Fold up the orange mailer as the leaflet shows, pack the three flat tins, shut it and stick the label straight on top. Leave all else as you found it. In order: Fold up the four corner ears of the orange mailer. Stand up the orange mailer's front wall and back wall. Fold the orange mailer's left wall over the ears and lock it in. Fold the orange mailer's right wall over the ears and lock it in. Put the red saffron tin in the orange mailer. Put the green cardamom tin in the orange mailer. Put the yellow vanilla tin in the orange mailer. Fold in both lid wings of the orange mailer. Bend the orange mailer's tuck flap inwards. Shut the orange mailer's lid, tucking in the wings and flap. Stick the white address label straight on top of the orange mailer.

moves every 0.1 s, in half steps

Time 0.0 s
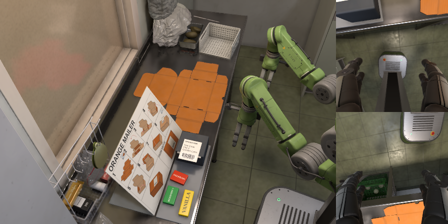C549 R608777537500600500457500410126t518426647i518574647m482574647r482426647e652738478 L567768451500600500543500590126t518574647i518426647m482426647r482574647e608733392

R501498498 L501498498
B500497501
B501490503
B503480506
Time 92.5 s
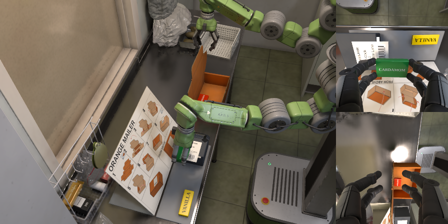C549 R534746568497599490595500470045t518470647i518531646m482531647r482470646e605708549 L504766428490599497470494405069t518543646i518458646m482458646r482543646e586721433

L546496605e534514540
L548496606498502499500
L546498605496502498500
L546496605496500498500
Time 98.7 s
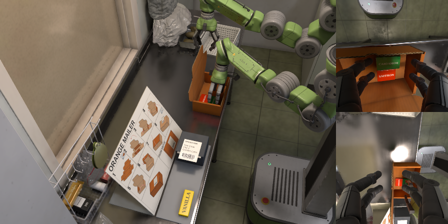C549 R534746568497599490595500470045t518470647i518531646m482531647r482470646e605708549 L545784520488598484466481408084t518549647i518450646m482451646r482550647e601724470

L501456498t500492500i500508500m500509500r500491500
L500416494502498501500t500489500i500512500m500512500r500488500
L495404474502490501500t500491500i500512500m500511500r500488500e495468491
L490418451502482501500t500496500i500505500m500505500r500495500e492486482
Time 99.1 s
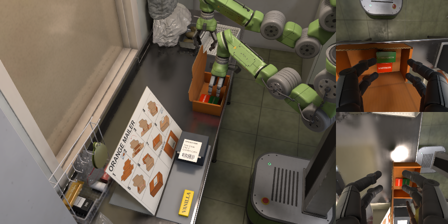C549 R534746568497599490595500470045t518470647i518531646m482531647r482470646e605708549 L544770518488598485469482407063t518539647i518460646m482462646r482539647e601718469

Re497498501 L481448425502474501500t500496500i500505500m500504500r500496500e496504468
L474476405502468501500t500499500i500502500m500502500
L471496395502464501500t500499500i500502500m500502500
L471502395503462503500t500499500
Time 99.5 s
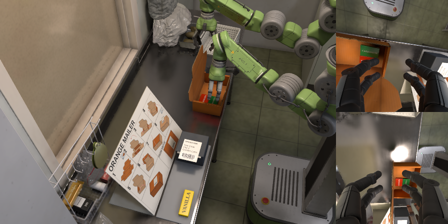C549 R534746568497599490595500470045t518470647i518531646m482531647r482470646e605708549 L540763503490598485487484402057t518537647i518464646m482465647r482536647e601719460

L473502396503462503500i500502500m500502500r500498500
L473502396503464503500t500498500m500501500r500499500
L472504398501464503500i500502500m500502500r500498500
L472504398501464503500i500501500m500499500r500501500
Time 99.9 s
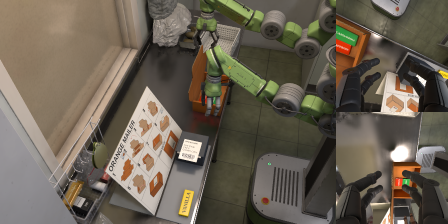C549 R534746568497599490595500470045t518470647i518531646m482531647r482470646e605708549 L532764478492599485518487402054t518535647i518465647m482466647r482534647e602723451

L472502398503464503500m500499500r500501500
L474502399503464503500r500501500
L475502397503464503500
L474502399501464503500
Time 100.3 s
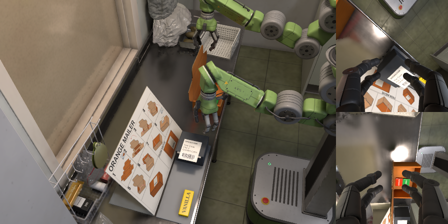C549 R534746568497599490595500470045t518470647i518531646m482531647r482470646e605708549 L527765459494599486540490409053t518535647i518465647m482465647r482535647e601725444

L472502398501464503500
L472500398503464503500
L472500398502464505500
L474502399502464505500
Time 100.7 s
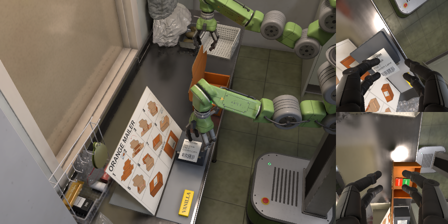C549 R534746568497599490595500470045t518470647i518531646m482531647r482470646e605708549 L520765435496599488566493425053t518535647i518465647m482465647r482535647e596724437

L474502401503464503500
L474502401503464503500
L472500398502464505500
L474502399502464505500
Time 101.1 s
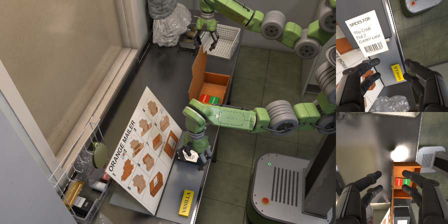C549 R534746568497599490595500470045t518470647i518531646m482531647r482470646e605708549 L514766414497599490583497445053t518535647i518465647m482465647r482535647e590722430

L475508403501464503500
L475516408501466503500
L479536420500472504500
L484556439500478504500
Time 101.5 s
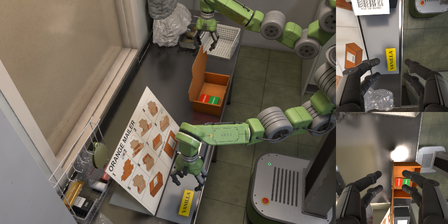C549 R534746567497599490595500470045t518470647i518531646m482531647r482470646e605708549 L508771394498600491594499467053t518535647i518465647m482465647r482535647e582721421

L490572461500486504500
L495576481499492502500
L500550496
L501516503
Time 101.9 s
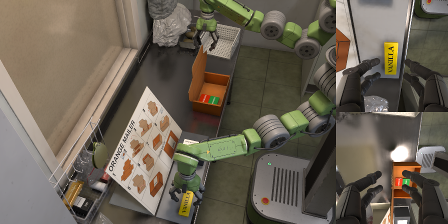C549 R534746567497599490595500470045t518470647i518531646m482531647r482470646e605708549 L506785388499600492597499474053t518535647i518465647m482465647r482535647e580727418

hold
L503498503
hold
hold
L503498503
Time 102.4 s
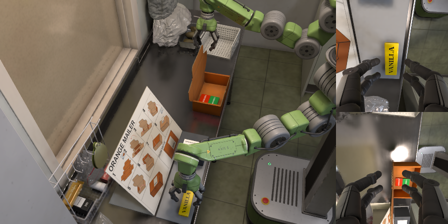C549 R534746567497599490595500470045t518470647i518531646m482531647r482470646e605708549 L506785388498600491597500474053t518535647i518465647m482465647r482535647e581727418

L502498505
L503498503
hold
hold
hold
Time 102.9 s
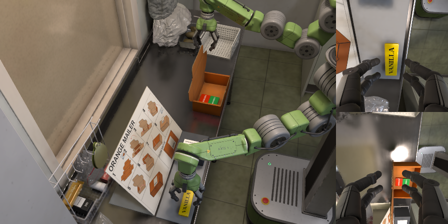C549 R534746567497599490595500470045t518470647i518531646m482531647r482470646e605708549 L506785389498600491597500474053t518535647i518465647m482465647r482535647e581727419

L499518502
L498538504499502502500
L499548502
L502542501
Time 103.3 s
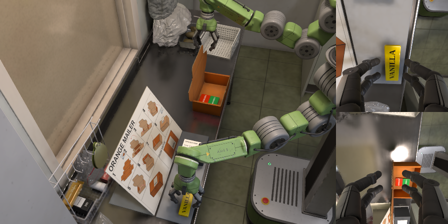C549 R534746567497599490595500470045t518470647i518531646m482531647r482470646e605708549 L506792389498600491596500473053t518535647i518465647m482465647r482535647e581730419

L502524501
hold
hold
hold
Lt500497500i500503500m500503500r500497500
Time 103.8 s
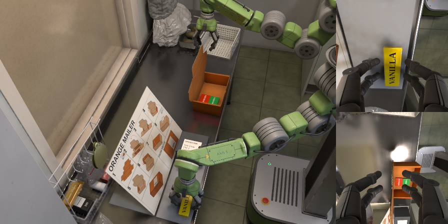C549 R534746567497599490595500470045t518470647i518531646m482531647r482470646e605708549 L506795389497600491596500473053t518535647i518465647m482465647r482535647e581731419

Lt500495500i500505500m500505500r500495500
Lt500495500i500505500r500495500
Lt500495500i500505500m500505500r500495500
Lt500495500i500505500m500505500r500495500
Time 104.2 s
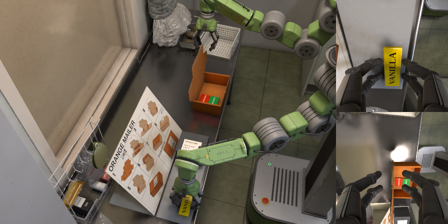C549 R534746567497599490595500470045t518470647i518531646m482531647r482470646e605708549 L506795389497600491596500473043t518530647i518470647m482470647r482530647e581731419

Lt500495500i500505500m500505500r500495500
Lt500495500i500505500m500505500r500495500
Lt500498500i500501500m500505500r500495500
Lt500496499i500505499m500505499r500495499
Lt500490497i500514496m500514496r500487496
Lt500484495i500523492m500522492r500478492
Lt500483494i500525491m500524491r500476491
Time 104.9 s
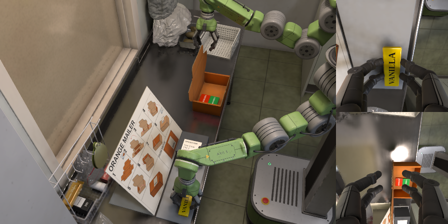C549 R534746567497599490595500470045t518470647i518531646m482531647r482470646e605708549 L506795389497600491596500473033t518524647i518475646m482475646r482525646e581731419

L504490502t500484494i500524491
L504452502r500477492
L503410503
L504390510502502501500
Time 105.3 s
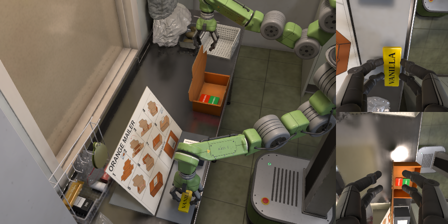C549 R534746567497599490595500470045t518470647i518531646m482531647r482470646e605708549 L506783389497600491596501473033t518524646i518475646m482476646r482525646e581728419

L508394523503506499500
L515414549503516499500
L520440577502526501500
L527468597502530501500
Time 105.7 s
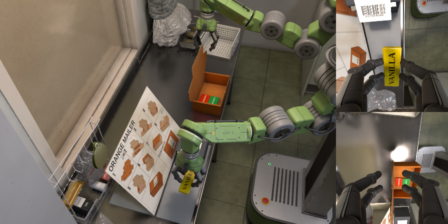C549 R534746567497599490595500470045t518470647i518531646m482531647r482470646e605708549 L509767401495600493592502460033t518524646i518475646m482476646r482524646e585721423

L530486607503532499500
L529496609504534500500
L529498609504534500500
L529498609504534500500
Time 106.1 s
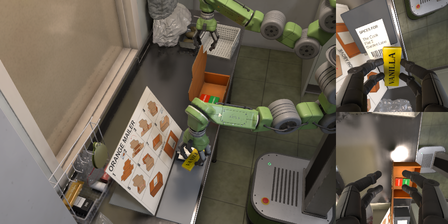C549 R534746568497599490595500470045t518470647i518531646m482531647r482470646e605708549 L514766421493600495581503442033t518524646i518475646m482476646r482524646e593722431

L529498609504534500500
L529498609504534502500
L530498607504534502500
L529498609504536500500
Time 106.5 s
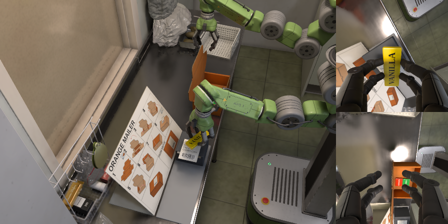C549 R534746568497599490595500470045t518470647i518531646m482531647r482470646e605708549 L520766444491600499565505424033t518524646i518475646m482476646r482524646e599724438

L528498606504536500500
L528498606504534500500
L528498606504534502500
L528498606504534502500
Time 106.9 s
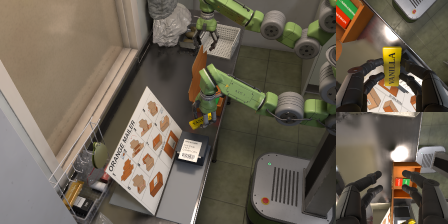C549 R534746568497599490595500470045t518470647i518531646m482531647r482470646e605708549 L526765470491600504540507409033t518524646i518475646m482476646r482524646e602726443

L530498607504534500500
L528496606504532500500
L529496605504532502500
L529496605506534502500
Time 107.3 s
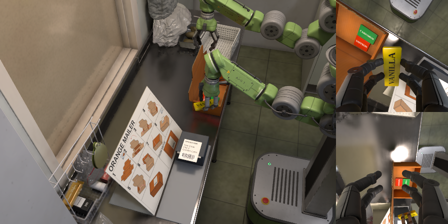C549 R534746568497599490595500470045t518470647i518531646m482531647r482470646e605708549 L532765492492599507517509402033t518524646i518475646m482476646r482524646e602725450

L527498604506534502500
L527498604504534502500
L527496604504534502500
L529496605504534502500
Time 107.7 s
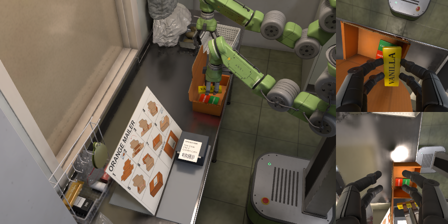C549 R534746568497599490595500470045t518470647i518531646m482531647r482470646e605708549 L538765515493599511492511401033t518524646i518475646m482476646r482524646e599724459

L527498604506532502500
L526508599506532500500
L524522590504530500500
L518546568504522502500
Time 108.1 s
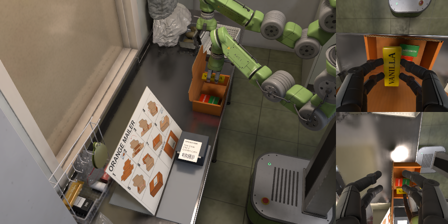C549 R534746568497599490595500470045t518470647i518531646m482531647r482470646e605708549 L543767534496599514472513405033t518524646i518475646m482476646r482524646e597723470

L512562544504514502500
L506546517
hold
L500500496
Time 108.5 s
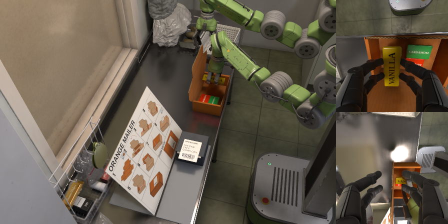C549 R534746568497599490595500470045t518470647i518531646m482531647r482470646e605708549 L544776540497599516466514407033t518524646i518475646m482476646r482524646e597727473

hold
L501504498
L502532501504498500500
L502560505507498499500
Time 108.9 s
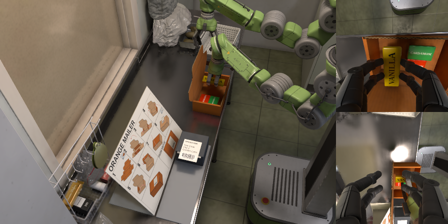C549 R534746568497599490595500470045t518470647i518531646m482531647r482470646e605708549 L544781541497598517467515407033t518524646i518475646m482476646r482524646e597728472

L504574502
L501570498502498501500
L501554498
L503534499
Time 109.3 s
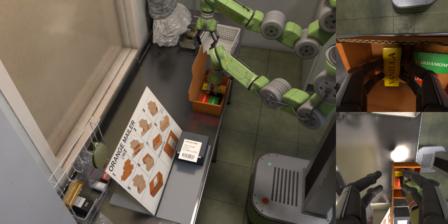C549 R534746568497599490595500470045t518470647i518531646m482531647r482470646e605708549 L544793541497598518468517407033t518524646i518475646m482476646r482524646e597734471

L503514499
hold
hold
hold
L502504496t500489496i500518494m500518494r500483494
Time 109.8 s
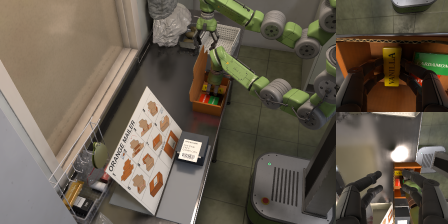C549 R534746568497599490595500470045t518470647i518531646m482531647r482470646e605708549 L544795541497598518468516407033t519524646i518475646m482475646r482524646e597735471

Lt500496499i500506499m500506499r500494499
Lt500501500i500499500m500499500r500501500
Lt500502500i500499500m500499500
Li500499500m500499500r500502500
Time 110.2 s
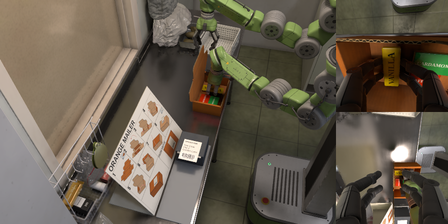C549 R534746568497599490595500470045t518470647i518531646m482531647r482470646e605708549 L544795541497598519468516407036t519524645i518472647m482473647r482526646e597735471

Lt500504501i500499500m500499500r500503500
L503502497t500506501i500497500m500497500r500504500
Lt500507501i500497499m500497499
Lt500508501i500498499
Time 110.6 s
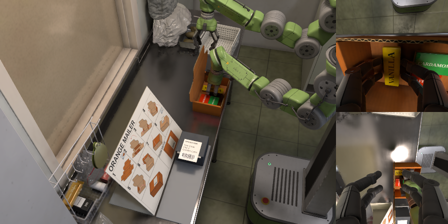C549 R534746568497599490595500470045t518470647i518531646m482531647r482470646e605708549 L544795542497598519468517407041t519526645i518469646m482470646r482529646e597735471

Li500500499m500499500
Lt500507501
L502502494i500500501
L502500494t500507502
hold
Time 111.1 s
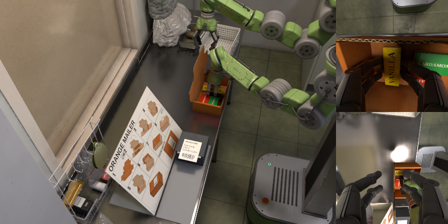C549 R534746568497599490595500470045t518470647i518531646m482531647r482470646e605708549 L544795541497598519468517407044t519530646i518469647m482469647r482530646e597735471

hold
hold
R507502505500502500500 L502456496
R511506511500504500500 L502412496500504500500
R510504508 L506388496499514502500t500499500r500501500
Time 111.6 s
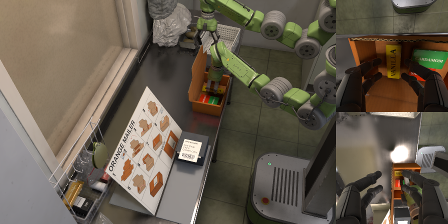C549 R535747569497599490595500469045t518470647i518531646m482531647r482470646e606709549 L544789541497598519467517407049t519534647i518469647m482469647r482530646e597732471

L515394491498528504500t500497499
L512404481498542504500
L504418469497552503500t500498500
L490434451496556505500
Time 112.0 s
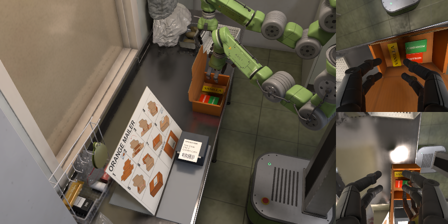C549 R536747570497599490595500468045t518470647i518531646m482531647r482470646e606709549 L546766538499598518442514420046t519532646i518469647m482469647r482531646e597724471

L479448435498556506500
L469458423498556506500
L465460417495556507500
L464462414495556507500
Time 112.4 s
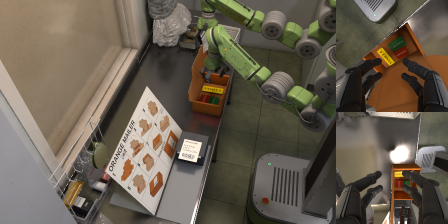C549 R535747570497599490595500468045t518470647i518531646m482531647r482470646e606709549 L540757523501599517414510449045t519531647i518469647m482469647r482531646e594721465

L461464415496556505500
L462466420496556505500
L458466427497554507500
L449474445497554507500
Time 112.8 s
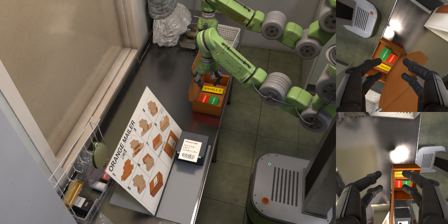C549 R535747570497599490595500468045t518470647i518531646m482531647r482470646e606709549 L531749506503599514401505488045t519531647i518469647m482469647r482531646e590716460

L437480468497554507500e450470506
L426488496495554507500e437466522
L423494514497550507500e431468530
R503500499 L451498515498532504500e454482522
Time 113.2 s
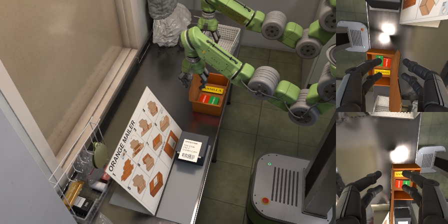C549 R535747569497599490595500468045t518470647i518531646m482531647r482470646e606709549 L518747503504599510403502523045t519531647i518469647m482469647r482531646e578709463

L483496506e483496510
L502498501e499502502
L507498499501500503500
L505498498501500503500
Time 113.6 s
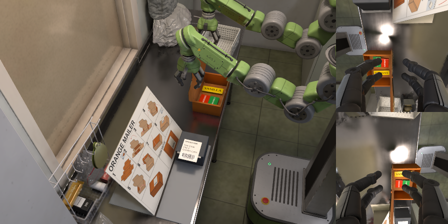C549 R535747569497599490595500468045t518470647i518531646m482531647r482470646e606709549 L513747505504599510405500532045t519531647i518469647m482469647r482531646e576708464

hold
L500500500
hold
hold
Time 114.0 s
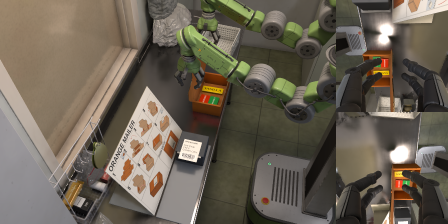C549 R535747570497599490595500468045t518470647i518531646m482531647r482470646e606709549 L513747505503599510405500532045t519531647i518469647m482469647r482531646e576709464

L503498497
R502498496
hold
L502500496
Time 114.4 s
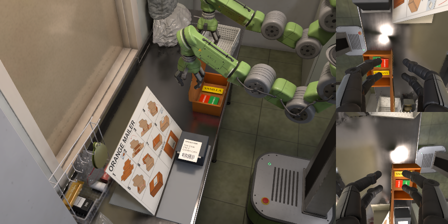C549 R535747569497599490595500468045t518470647i518531646m482531647r482470646e606709549 L513747505503599510405500532045t519531647i518469647m482469647r482531646e576709464

hold
hold
R502512496t500506500i500495500m500495500r500504501 L502512501t500494500i500506500m500505500r500495500
R502526494 L503528503
